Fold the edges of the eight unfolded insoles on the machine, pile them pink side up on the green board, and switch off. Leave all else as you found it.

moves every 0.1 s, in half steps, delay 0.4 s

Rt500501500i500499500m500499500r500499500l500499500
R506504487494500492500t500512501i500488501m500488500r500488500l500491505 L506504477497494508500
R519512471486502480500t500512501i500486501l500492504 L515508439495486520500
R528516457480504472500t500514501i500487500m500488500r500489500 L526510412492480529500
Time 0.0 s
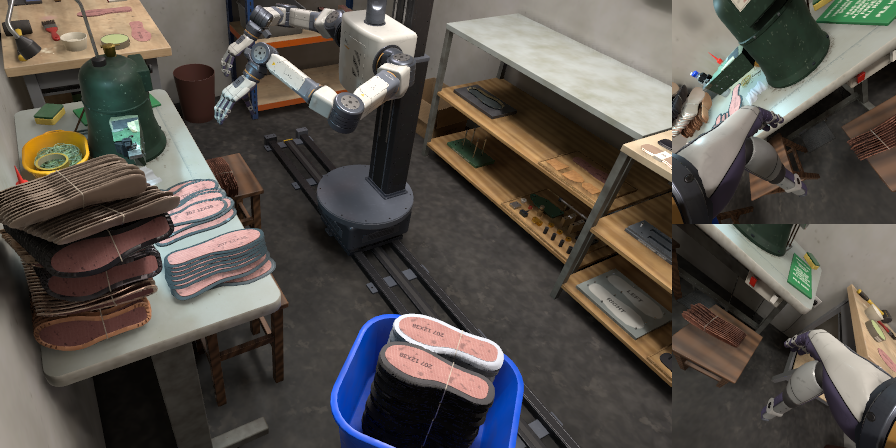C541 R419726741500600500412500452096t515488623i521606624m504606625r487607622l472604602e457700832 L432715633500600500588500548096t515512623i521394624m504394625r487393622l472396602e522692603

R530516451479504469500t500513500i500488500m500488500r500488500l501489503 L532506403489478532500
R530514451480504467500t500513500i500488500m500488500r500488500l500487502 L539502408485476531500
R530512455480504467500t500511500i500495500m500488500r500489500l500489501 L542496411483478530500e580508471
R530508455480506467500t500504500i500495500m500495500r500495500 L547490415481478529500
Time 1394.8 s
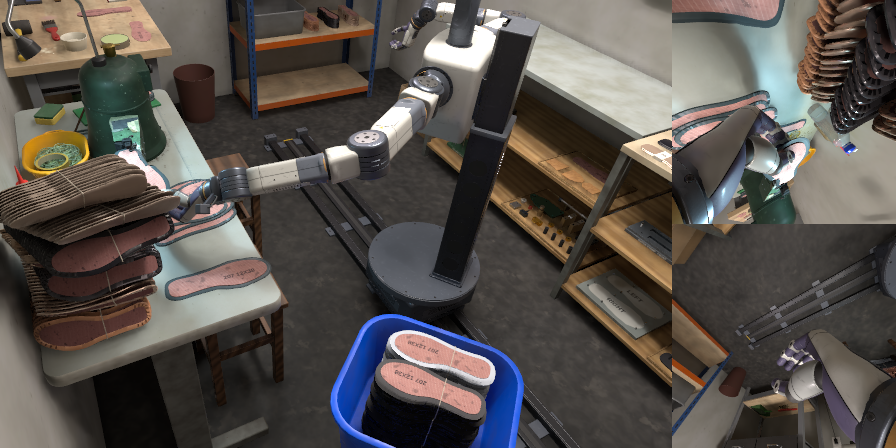C541 R577705802429531563523595479021t515529624i521565626m504565626r487566622l472567609e679667748 L406701499406490533513401507000t515465624i521449625m505452625r487453622l472451609e533666508

L491498497500508500500e469498521
L496500499500506500500t504488496i500504499m500506497e480500514
L500500500500504500500e492504506
L500498500499504502500e494500504
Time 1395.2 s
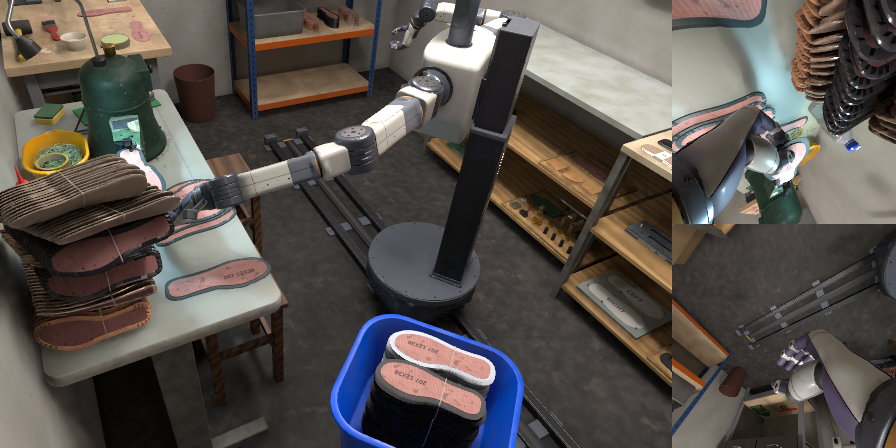C541 R577705802429531563523595479021t515529624i521565626m504565626r487566622l472567609e679666748 L403701497410490541514401506000t516465624i521449625m505452625r487453622l472451609e524666514

hold
hold
hold
hold
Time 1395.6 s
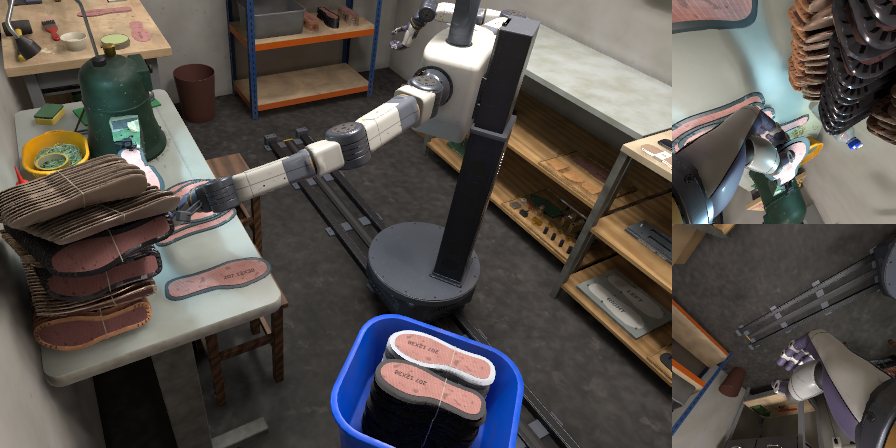C541 R577705802429531563523595479021t515529624i521565626m504565626r487566622l472567609e679666748 L402701497411490545514401506000t516465624i521449625m505452625r487453622l472451609e521666516

R474498495502492501500t500496500i500504500m500505500r500504500l500504500 L520500496501492498500
R448496490503482503500t500487500i500513500m500513500r500510500l500513500 L541500497501486496500
R434496488505476504500r500510500 L559492495503484499500
R437496487505478504500r500508500 L565488491502486501500
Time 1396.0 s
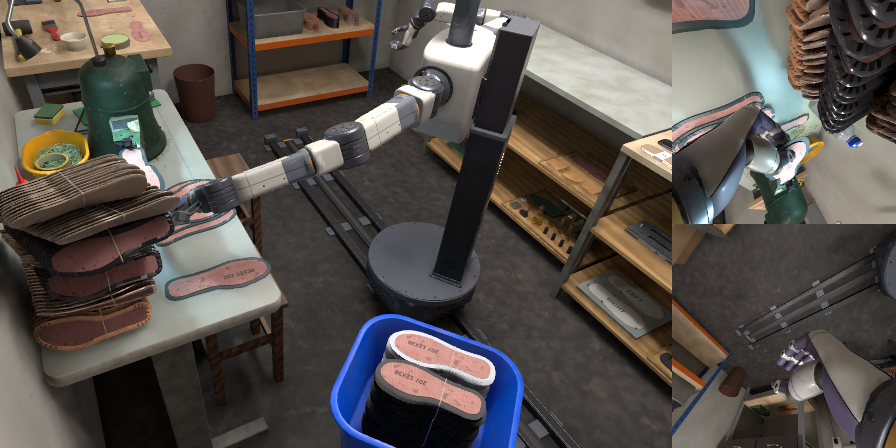C541 R577705802429531563523595479021t515529624i521565626m504565626r487566622l472567609e679666748 L402700497412489546515401506000t517465624i521449625m505452625r487453622l472451609e521666516

R436496482505478504500 L570482488t502489496m500505497
R435494480505476504500 L576478488
R438494478507476505500 L576476505500504500500e586520473
R439494475507476505500 L571478533500508500500
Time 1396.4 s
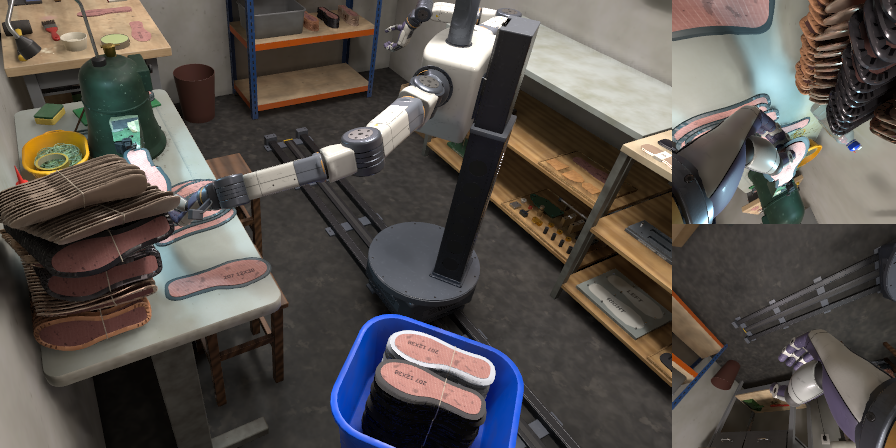C541 R567705800421528555524596485044t515517624i521577626m504577626r487575622l472579609e673666753 L410700496408490538513401506000t517465624i521449625m505452625r487453622l472451609e538667505

R440496471505476504500 L562482572500514500500
R441496469503476503500 L553488603500520500500
R444496468502476505500 L548488623500524500500e547500493
R444496466504478506500 L547490626500524500500e535502495
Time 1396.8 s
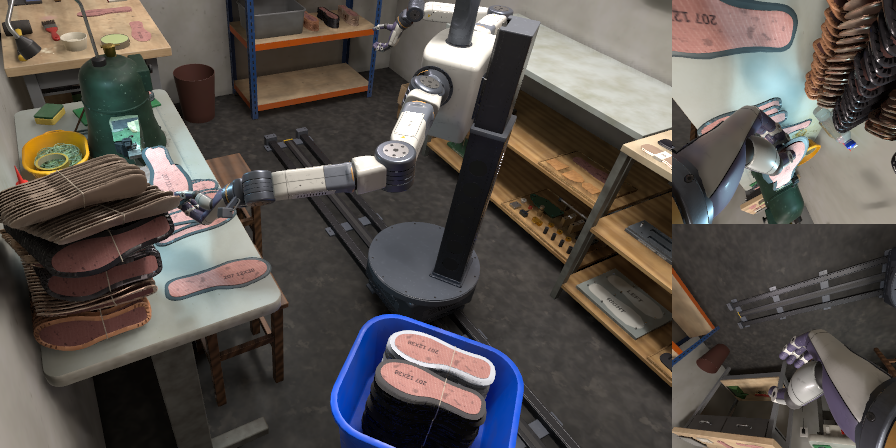C541 R555703796414525544523597491047t515516624i521578626m504578626r487578622l472580609e668665756 L423696495407490536513401506000t517465624i521449625m504452625r487453622l472451609e551670501

R447496463504478506500 L545490626502524501500t501489497m500504499
R449494457504476506500 L543494625502524501500
R450494455504476506500 L542494629500524500500
R453494454502476505500 L540494628500522500500e500494500
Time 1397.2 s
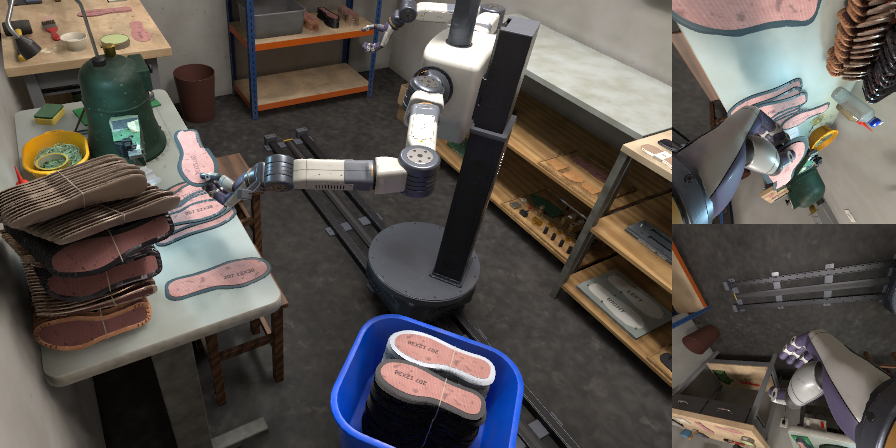C541 R543702790407521530521598498047t515516624i521578626m504578626r487578622l472580609e661665760 L435693513412490546514401505000t517465624i521449625m504452625r487453622l472451609e563670498

R456496451502476505500 L538494628500524500500
R458496449502476505500 L536496627500524500500
R460494446502476505500 L535498631500524500500
R460494446502478507500 L532498632500524500500t501487496i499507498m501506497e460492505
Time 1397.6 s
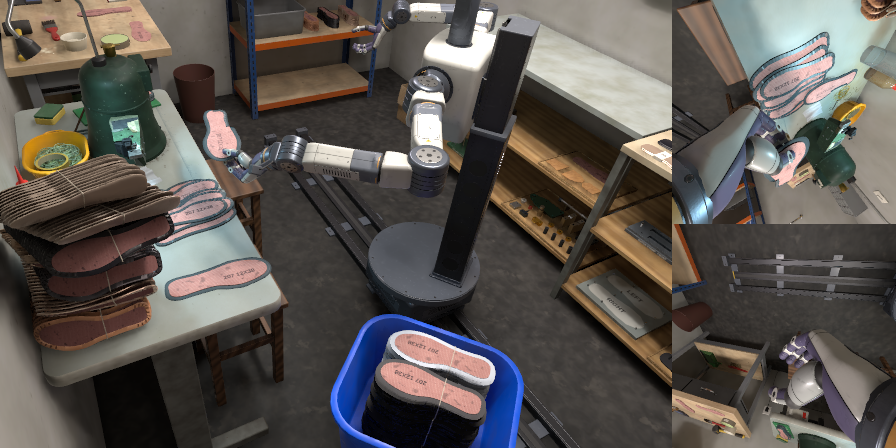C541 R533701781403517515517598504047t515516624i521578626m504578626r487578622l472580609e655665763 L444691539420490560514401503000t516465624i521449625m504452626r487453622l472451609e568668497

R465494443502478507500 L531500631500524500500e449496508
R465494441502478507500e472496507 L529500631500524500500e437498510
R470494441502478505500e472494507 L527500630500524500500
R472494440502478505500e473496505 L527502630500524500500
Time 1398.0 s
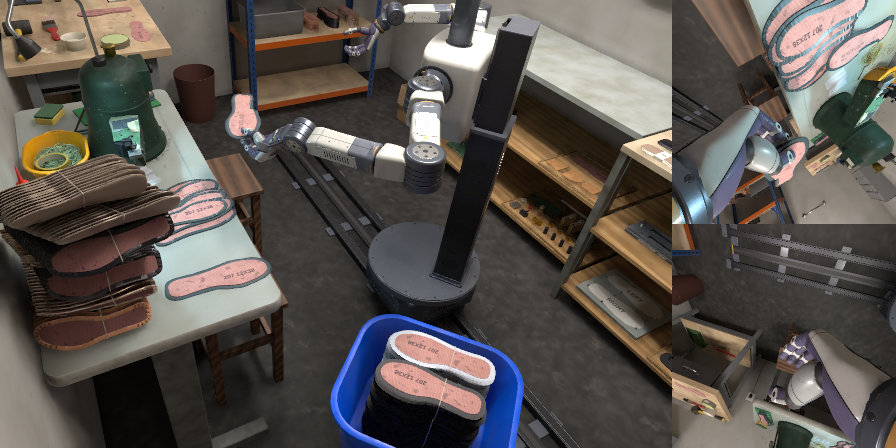C541 R523700769401512498512599508047t515516624i521578626m504578626r487578622l472580609e648665765 L453691568432490573515401500000t516465624i521449625m504452626r487453622l472451609e562666498

R475496438501478504500e475500506 L524504633500526500500
R475496438500478506500e473500505 L520504632502526501500
R477496437500478506500 L517506633500524500500
R480494436500480506500 L515508632501524498500
